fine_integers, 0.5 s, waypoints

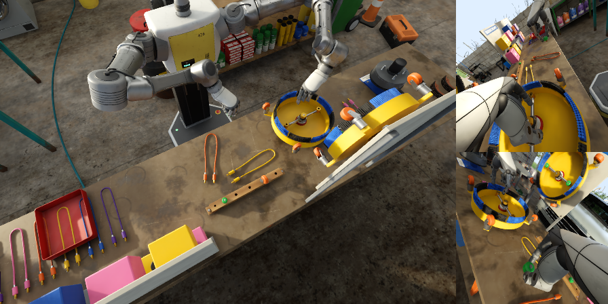R 470 8 192, 0 -1 -100, 86 51 -1, 10, tips 16 33 134, 16 69 136, 7 48 68, -11 46 60. L 547 368 173, -2 0 -100, -35 94 1, 35, tips 13 -15 134, 16 -86 135, 7 -47 80, -11 -43 71. Base. Camera 1004 -290 1024, -39 21 -90, 47 88 0
47039,812,19172,15573,27274,-104,979,1565,3256,13353,1623,6889,13586,696,4822,6771,-1082,4627,6020,54691,36750,17329,5618,-30679,-92,3505,1284,-1535,13356,1604,-8617,13498,691,-4701,7998,-1067,-4333,7092,0,0,0

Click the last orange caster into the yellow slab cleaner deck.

47040,803,19156,15570,27277,-95,0,1465,4056,13153,1742,6035,13366,690,4808,6805,-1080,4604,6046,65217,21615,16335,13310,-28373,-12,3483,1236,-1553,13353,1611,-8659,13478,618,-4710,7999,-1070,-4369,7052,-5,2,-4
